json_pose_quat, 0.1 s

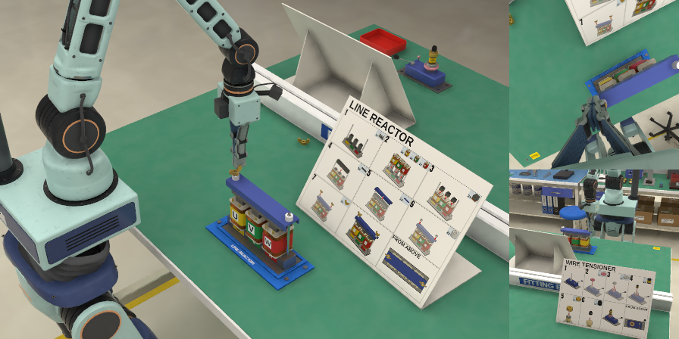R 377 -81 182, -1 0 -100, -25 -97 1, 0. Base. Camera -453 -1120 1165, 51 61 -61, 77 -64 0
{"arm": {"position": [0.377, -0.081, 0.182], "rotation": [0.002, 0.992, -0.124, -0.004], "gripper": 0.000}, "base": [0.000, 0.000, 0.000]}

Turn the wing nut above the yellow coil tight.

{"arm": {"position": [0.378, -0.082, 0.183], "rotation": [0.002, 0.992, -0.124, -0.001]}}
